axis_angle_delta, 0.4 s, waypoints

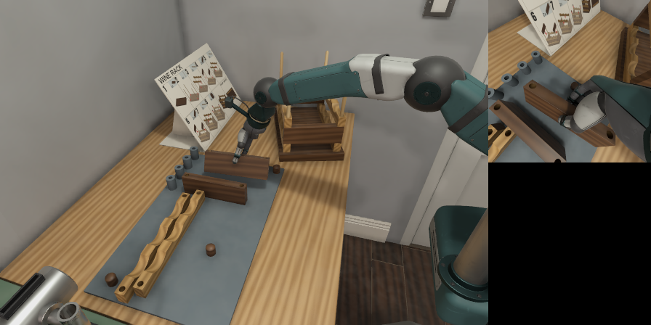R 189 719 858, -54 25 -81, 84 22 -49, 19, tips 15 30 123, 20 64 125, 4 64 125. Base. Camera -490 402 1403, 74 32 -60, 37 -93 -3

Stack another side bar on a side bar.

position: 2.0 -1.0 6.7; rotation: -0.21 0.86 0.47 0.2; gripper: 0.5; thumb: 0.2 1.9 -0.6; index: 0.0 -1.3 -0.4; middle: 0.0 -0.8 -0.3
base: 0.0 0.0 0.0
